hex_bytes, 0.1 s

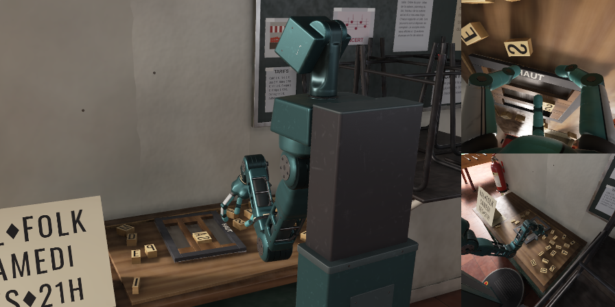R 27 685 1580, -22 97 11, -3 10 -99, 68, tips 0 -43 153, 36 21 153, -37 21 152. Base. Camera 765, 0 28 96, 100 -1 0

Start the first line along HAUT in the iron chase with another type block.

91F76C7BF7837C18E2895800800800800800800800800800800800800
